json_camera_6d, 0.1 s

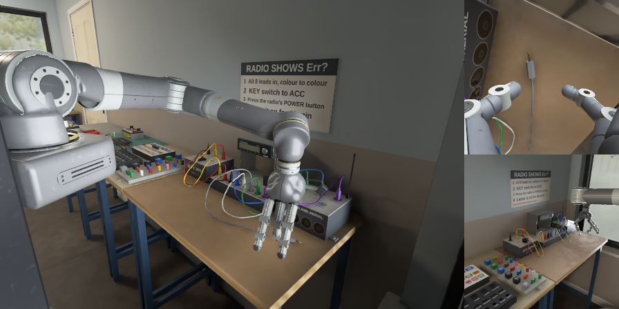R 145 208 714, -1 95 30, -45 26 -85, 64, tips 0 -44 170, 30 124 157, 0 43 172, -30 125 157. Base. Camera 1323, 1 -96 -29
{"arm": {"position": [0.145, 0.208, 0.714], "rotation": [0.894, 0.141, -0.426, -0.448, 0.262, -0.854], "gripper": 0.064, "thumb": [0.000, -0.044, 0.170], "index": [0.030, 0.124, 0.157], "middle": [0.000, 0.043, 0.172], "ring": [-0.030, 0.125, 0.157]}, "base": [0.000, 0.000, 0.000]}

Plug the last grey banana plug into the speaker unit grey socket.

{"arm": {"position": [0.146, 0.210, 0.713], "rotation": [0.894, 0.142, -0.426, -0.449, 0.263, -0.854], "gripper": 0.059, "thumb": [0.000, -0.042, 0.168], "index": [0.030, 0.124, 0.157], "middle": [0.000, 0.038, 0.166], "ring": [-0.030, 0.125, 0.156]}, "base": [0.000, 0.000, 0.000]}
